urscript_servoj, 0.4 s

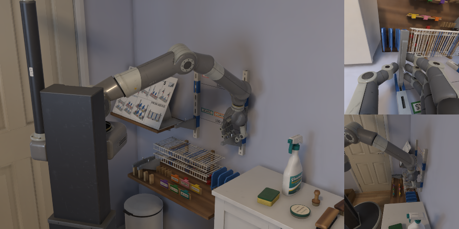R joints 56 63 19 65 -19 57 -121, 611 -477 298, 24 10 -97, 48 85 21, 13, tips 0 -20 175, 30 16 178, 0 16 178, -30 17 178. Torso joints 930. Base. Camera -1366 -697 1131, 91 25 -34, 26 -97 0
servoj([0.9836, 1.1018, 0.3356, 1.1258, -0.3336, 0.9939, -2.1046])
rq_move(233)
set_thumb([0.000, -0.020, 0.175])
set_index([0.030, 0.016, 0.178])
set_middle([0.000, 0.016, 0.178])
set_ring([-0.030, 0.017, 0.178])
set_torso([0.930])
set_base([0.000, 0.000, 0.0000])

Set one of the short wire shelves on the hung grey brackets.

servoj([0.9976, 1.0435, 0.3406, 1.1827, -0.3280, 0.9958, -2.0986])
rq_move(189)
set_thumb([0.000, -0.033, 0.175])
set_index([0.030, 0.031, 0.178])
set_middle([0.000, 0.031, 0.178])
set_ring([-0.030, 0.031, 0.178])
set_base([0.000, 0.000, -0.0005])
